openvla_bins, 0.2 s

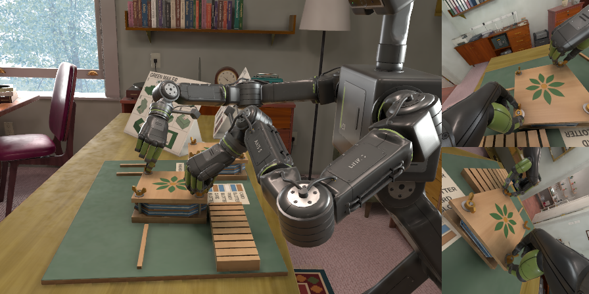R -203 54 1144, -36 90 24, 15 31 -94, 8, tips 15 30 125, 15 63 125, 7 44 74, -10 40 66, -22 39 59. L -54 104 1001, -13 81 57, 94 -9 34, 8, tips 15 -31 125, 15 -63 125, 6 -44 75, -10 -40 66, -21 -39 59. Base. Camera 508, 2 -95 -31

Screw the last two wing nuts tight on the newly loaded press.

128 129 128 127 194 138 21 128 128 128 128 128 128 128 128 128 128 128 128 128 128 128 128 127 129 111 194 147 19 128 128 128 128 128 128 128 128 128 128 128 128 128 128 128 128 128 128
